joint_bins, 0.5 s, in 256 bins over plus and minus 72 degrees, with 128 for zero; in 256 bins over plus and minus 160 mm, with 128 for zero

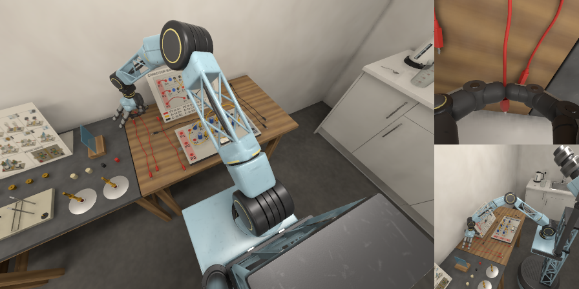R joints -3 53 30 79 -29 44 -65, 853 313 63, 17 12 -98, -26 96 8, 0, tips 0 -13 158, 30 115 165, 0 7 161, -30 123 158. Torso joints 510. Base. Camera 4 173 789, 51 -24 -83, -43 -90 0

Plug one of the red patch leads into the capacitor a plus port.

130 127 134 124 136 155 119 0 128 128 128 128 132 124 128 128 128 128 129 127 128 128 128 128
